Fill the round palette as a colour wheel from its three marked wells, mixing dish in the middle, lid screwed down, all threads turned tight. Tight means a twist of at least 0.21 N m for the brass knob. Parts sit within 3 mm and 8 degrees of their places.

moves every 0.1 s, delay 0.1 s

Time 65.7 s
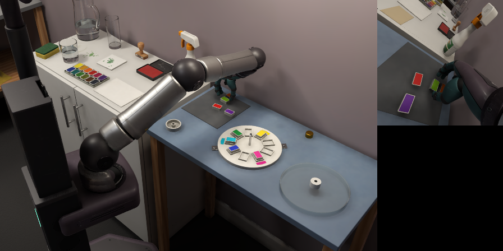C538 R532740601500600500432500574043t515518624i524576625m507576625r490540566l478539559e496667521

R499508499t500505500i500495500m500495500
R499503499
Rt500505500i500495500m500495500
R500500499t500504500i500495500m500495500
Rt500504500m500496500
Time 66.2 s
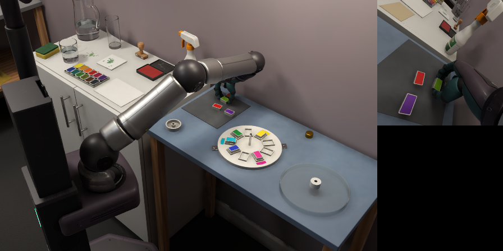C538 R532743601500600500432500574033t515523624i524571626m507571625r490540566l478539559e496667521

Rt500502500i500498500m500499500
R500498499t501508498i499496499m499497499r500500499l501501499
R500492498t501515496i499493498m499494498r500500497l501501497
R500483497500501500500t501517496i499492498m499493498
R502473490500506500500t501517496i499490498m500491497r500500497l501500497
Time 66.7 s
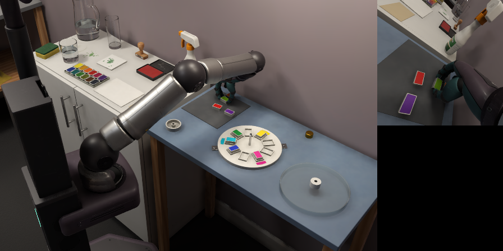C538 R532741601500600500433500574029t515525624i524569625m506569625r490540563l479540557e496666521

R506468480500512500500r500500497
R511475466500518500500l500500498
R514484455500520500500r500500497l500500498
R517493446500522500500t502515497i499491498m499493498l500500498
R519497441500523500500i499492498r500501497l500501498
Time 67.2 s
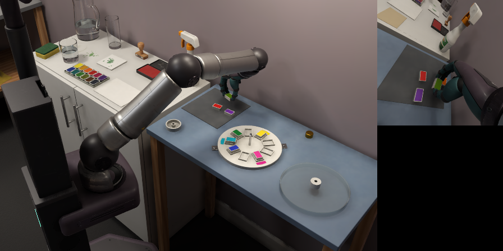C538 R537732588500600500451500587029t515524624i524568626m506569625r490540559l479540554e491654509

R519499439500524500500t501514497l500501498
R519500439500524500500i499493498m500494498r500501498
R519500440500524500500t501513497r500501499l500501499
R519500441500523500500t501512497m500495498r500501499e483482475
R518503446500522500500r500501499
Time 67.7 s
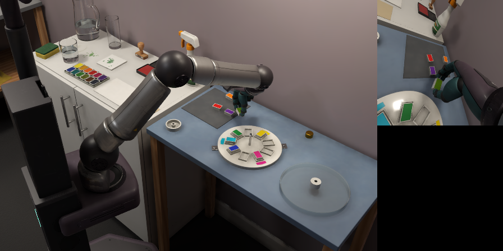C538 R545732563500600500484500599029t515524624i524568625m506569625r490541557l478541551e485645494

R515506453500519500500r500501499
R511511465499515500500t501514496m500494498r500501499
R507514478499510500500t502516496i499492498m500493498r499501499
R503512489t502517496
Ri499491498
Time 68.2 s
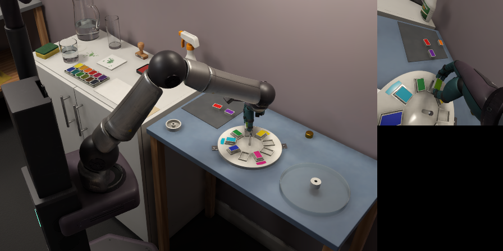C538 R550737549499600500504500600029t515524624i524568625m506569625r490543556l478542551e482643490

hold
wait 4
R499499501
hold
hold
Rt502515497i499492498
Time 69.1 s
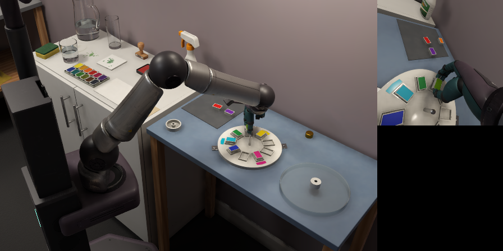C538 R550737549500600500505500600029t515524624i524568625m506569625r489543556l478542551e482643490

hold
hold
R499504499501501500500
R499509499501502500500t501514497m500494498
R499509499
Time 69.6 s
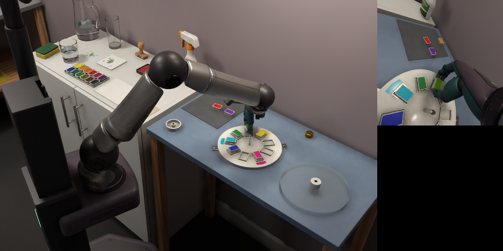C538 R550738549500600500505500600029t515524624i524568625m506569625r489543556l478542551e483643489

R500506499t501510498i499494499m500495499
R499503499t500504500i500498500m500498500
R499501499t500499500i500501500m500501500
R499493500t500497500i500503500m500503500
R498485501500501499500t500501500i500500499m500500499
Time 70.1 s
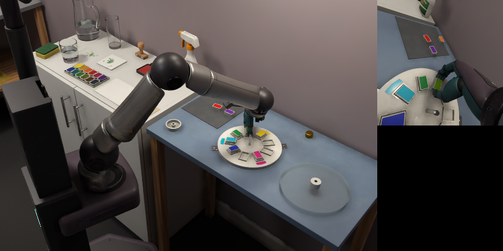C538 R550740549499600501506499600032t515522625i524569626m507570625r489543556l478542551e483643489

R494477508500504499500t500501500i500500499m499500500
R488476517500507500500m500499500r500498502l501499502
R479482531500511500500i500501500r500498506l500499503
R472490542500514500500t500501500r500500505l501497504
R466496552500517500500r500500503l501499505
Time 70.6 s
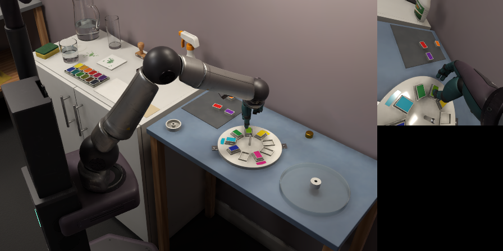C538 R546733556500600500515500599032t515523625i524570625m507570625r490541560l478540554e475638493

R463498556500518500500r500500502
R462499558500518500500r500500502l500501503
R462500556500518500500r500500502l500500502
R465504552500517499500r500500502
R470509544500515499500r500500502
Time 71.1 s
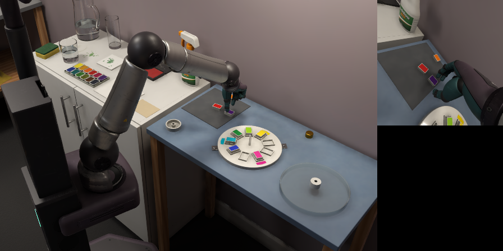C538 R531733579499600500540500592031t515524625i524570625m507570625r490541563l478539559e465634506

R479515531501511499500l501500501
R487518518501508500500r500500501
R494514507r500499501
hold
hold
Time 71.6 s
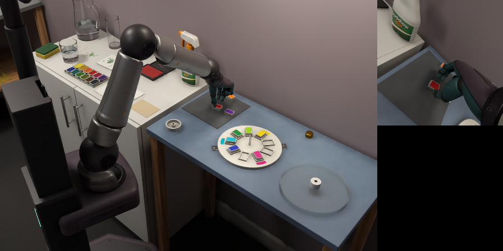C538 R524739590500600500552500585031t515524625i524570625m507570625r490541566l479539560e462635514

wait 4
R500499498
hold
hold
R500499498
hold
hold
hold
R500506499
R500513499
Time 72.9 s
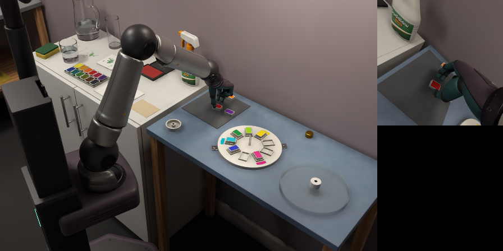C538 R524739590500600500552500585031t515524625i524570625m507570625r490540566l479539560e462635513

R500513499
R500508499t500506499i499496500m500495500
R500503499i499491500
R500501499t500506500m499495500
Ri500496500m500495500
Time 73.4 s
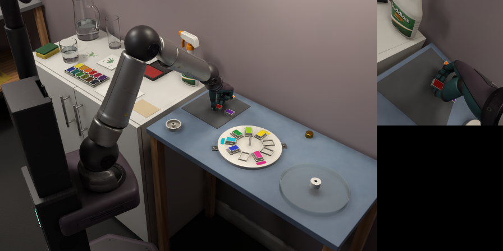C538 R524743590500600500552500585022t515528624i523564625m507565625r490540566l479539560e465637514

R500500499t500501500i500501500m500499500
Rt501507498i500497499m500497499r500500499l500500498
R500499499t501514495i499494498m499495497r500500497
R500492499t501515495i499492498m499493497l501500497
R500482499t501516495i499491498m500492497r500500497
